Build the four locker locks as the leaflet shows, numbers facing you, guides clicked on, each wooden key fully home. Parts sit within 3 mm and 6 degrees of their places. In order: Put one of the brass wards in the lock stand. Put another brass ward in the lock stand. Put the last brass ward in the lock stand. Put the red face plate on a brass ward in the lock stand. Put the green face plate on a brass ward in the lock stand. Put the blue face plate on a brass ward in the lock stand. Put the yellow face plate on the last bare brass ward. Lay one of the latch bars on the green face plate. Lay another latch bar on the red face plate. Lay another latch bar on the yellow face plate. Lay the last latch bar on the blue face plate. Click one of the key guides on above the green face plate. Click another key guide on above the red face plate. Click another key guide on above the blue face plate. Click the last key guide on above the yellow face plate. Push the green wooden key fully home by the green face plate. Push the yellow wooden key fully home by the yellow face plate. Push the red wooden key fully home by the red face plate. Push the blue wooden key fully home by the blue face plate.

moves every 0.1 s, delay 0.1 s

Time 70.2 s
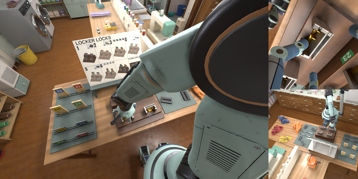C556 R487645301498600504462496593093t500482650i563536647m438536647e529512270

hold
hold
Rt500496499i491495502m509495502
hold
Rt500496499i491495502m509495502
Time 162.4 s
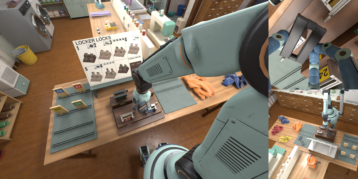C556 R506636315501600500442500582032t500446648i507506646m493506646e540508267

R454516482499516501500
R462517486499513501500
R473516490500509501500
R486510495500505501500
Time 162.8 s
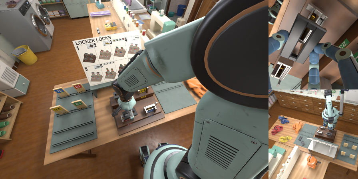C556 R488642308501600500461500592032t500446648i507506646m493506646e530512271

hold
hold
R500500500
R500501500
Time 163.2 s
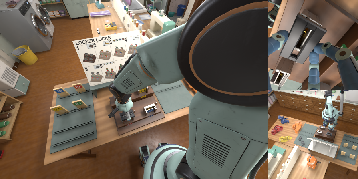C556 R485644307500600500464500593032t500446648i507506646m493506646e527513273

R499505499501499501500
R499510499503499502500
R499510499
R500508499
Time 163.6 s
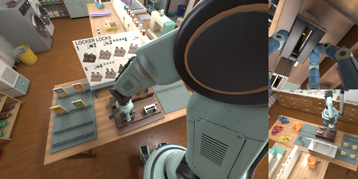C556 R485647307498600503463497593032t500446648i507506646m493506646e527514274

R500506500
R500505500
R500504500
hold
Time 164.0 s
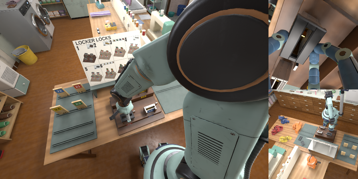C556 R485649307498600502463497593032t500446648i506506646m493506646e525515275

R500500500
R500497500
hold
hold
Rt500490499i502501500m498501500
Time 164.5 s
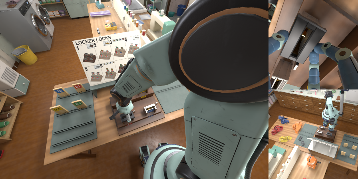C556 R485649306498600503463497593032t500446648i506506646m493506646e526514274

Rt500488499i504502500m496502500
Rt500488498
Rt500488498
Rt500493499i500499500m500499500
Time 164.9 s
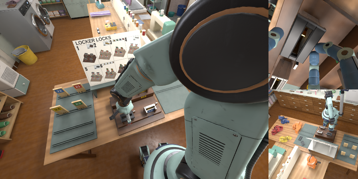C556 R485648306498600503463497593043t500435647i509508646m491508646e526514274

hold
Rt500498500i500498500
Rt500498500
hold
Ri499498500
Ri499497501
Ri499496500
R500498500t500501501i499496500
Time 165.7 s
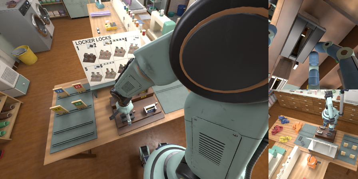C556 R485648306498600503463497593049t500427646i510506647m490507646e526514274

R501489503500499500500i499497499
R504478507500497500500t500501500i499497498
R513474518500492500500t500501500i500500499m500499501
R524475529500488500500t500501500i501502500
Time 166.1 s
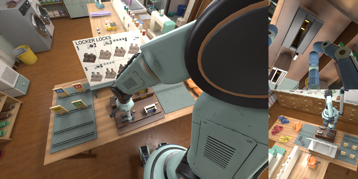C556 R487642309498600503460497592046t500428647i508503646m490507646e529512272

R529478537500485500500t500501500
R531482538500484499500
R533485540500483499500t500501500
R533488540500484499500
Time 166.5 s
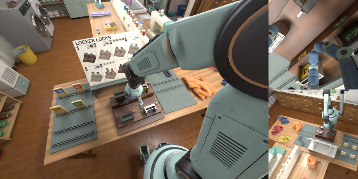C556 R501632327497600502438497578046t500429647i510505646m490506647e538510272

R533490542500484499500
R533492542500483499500
R533495541501483499500
R534497541501484499500
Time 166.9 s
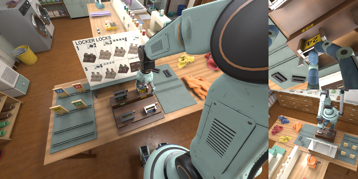C556 R514628343498600501422498562046t500429647i510505646m490506647e540512277

R534499541501484499500
R533502541501484499500
R533505541500484499500
R534507542500483499500
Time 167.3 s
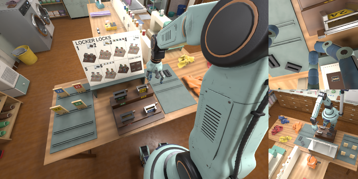C556 R529628361498600501409498541046t500429647i510505646m490506647e543517287

R534510541501483499500
R533513540501484499500
R532516540501484499500
R531519540501484500500
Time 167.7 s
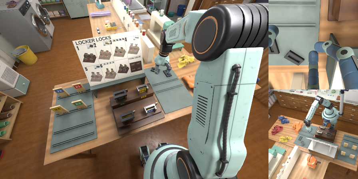C556 R546634382499600500401499513046t500429647i510505646m490506647e549530305

R530523537501484500500
R530527536501484499500
R528530535501485499500
R526533533501486499500
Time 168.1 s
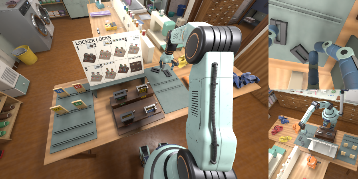C556 R559645398499600499401499489046t500429647i510505646m490506647e555547318

R524537531501486499500
R522538528501487500500
R517533522501489500500
R511525515501492499500
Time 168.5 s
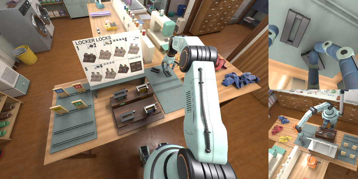C556 R568658408499600499404499472046t500429647i510505646m490506647e559564326

R505514507
R501505502
R500501500501500500500
hold
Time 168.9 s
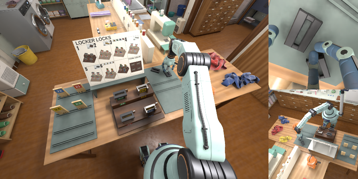C556 R570663411500600500406500467046t500429647i510505646m490506647e561573329

hold
hold
hold
R499499501
hold
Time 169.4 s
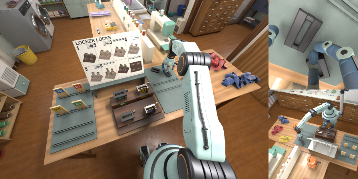C556 R570663411500600500406500467046t500429647i510505646m490506647e561573329

R500500501
hold
hold
hold
R498509499t500498500
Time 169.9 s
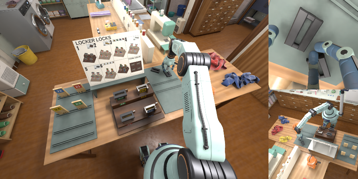C556 R570663412500600500406500467046t500429647i510505646m490506647e561573329

R498518498
R500521499500501500500
R503517500
R503509501
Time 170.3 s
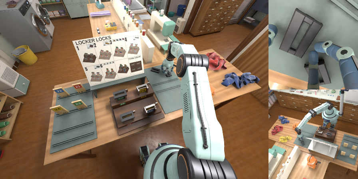C556 R569669411500600500405500467047t500427647i510505646m490506647e561576330

R502503500
hold
hold
Rt500509501i494497498m506496497
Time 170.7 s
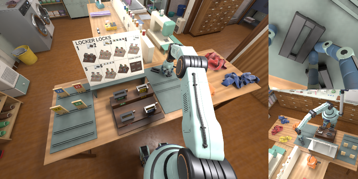C556 R570672411500600500405500468048t500427647i510505646m490506647e561578331

Rt500515502
Rt500515502
Rt500515501
Rt500515500
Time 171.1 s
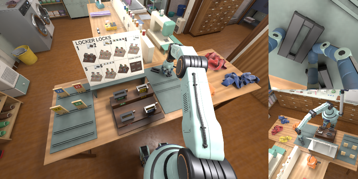C556 R570672411500600500405500468033t500441649i506503646m493503645e561578331

Rt500515500
Rt500515499i496496497m505496497
Rt500515499i495493496m506493496
Rt500515499i495490495m505491495
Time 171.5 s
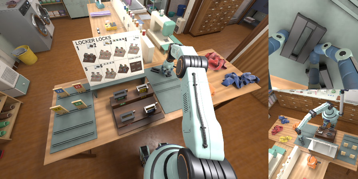C556 R570672411500600500405500468032t500446649i506506646m493507646e561577331

hold
Ri496492496m504492496
hold
R499499500
R498492498500501500500
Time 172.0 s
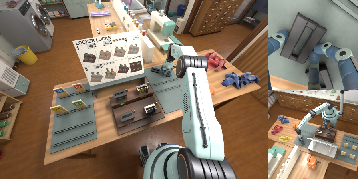C556 R570672411500600500405500468032t500446649i506506646m493506646e561578331

R497484494500503500500
R491479482500509500500
R484478469500515500500
R480477461500519500500
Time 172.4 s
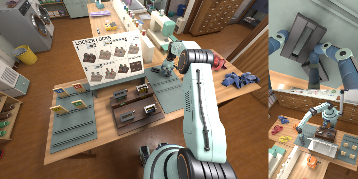C556 R567665406500600500403500477032t500446649i506506646m493506646e560568328

R479477459499520500500
R478478459499521500500
R477479458499521500500
R477480457499521500500
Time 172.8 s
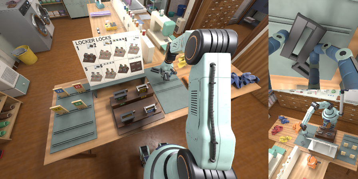C556 R558655388500600501400500508032t500446649i506506646m493506646e555545317

R477481457499521500500
R477482457499521500500
R477483457498521500500
R477484456499522500500
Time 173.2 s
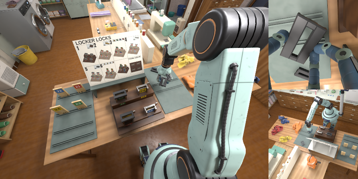C556 R548647369500600501408500539032t500446649i506506646m493506646e550529304

R477485456499522500500
R477487457499521500500
R476489457499521500500
R476491456499521501500
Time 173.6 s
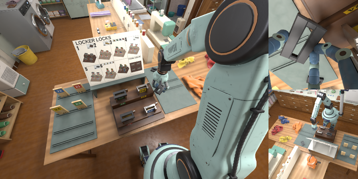C556 R536640347501600501428500570032t500446649i506506646m493506646e545516285

R476494455499522501500
R477501455499521500500
R477507458499520500500
R482512468499516500500
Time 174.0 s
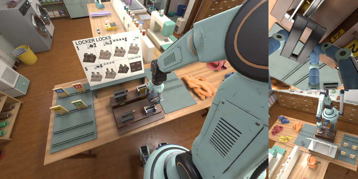C556 R527640329501600501451499587032t500446649i506506646m493506646e544511276

R489514480499511501500
R495510491499506501500
hold
R500500500
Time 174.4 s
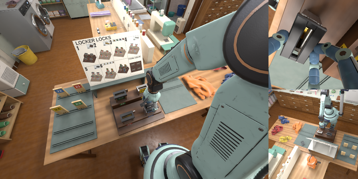C556 R523644321500600500464500593032t500446649i506506646m493506646e542511274

hold
R500501500
R500505501500500501500
R500510501
